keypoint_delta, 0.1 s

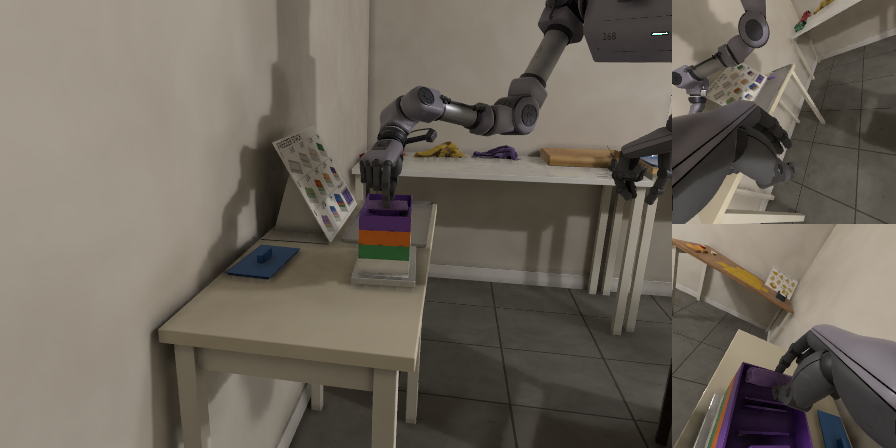R 107 278 1098, -3 97 -24, -45 -23 -86, 6, tips 14 32 124, 22 61 125, 5 45 64, -12 41 58, -28 39 52. L 577 234 981, -2 100 4, 52 4 -85, 21, tips 15 -29 124, 22 -65 125, 5 -65 125, -11 -40 66, -27 -37 60. Base. Camera 455, 0 29 96, 100 0 0

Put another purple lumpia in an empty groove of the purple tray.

R499508500497499495503501505t501506498i499494498m500500500r500500500l500500500 L500500500502500496498500504t500500499i500499500m500500500r500500500l500500500 B500500500
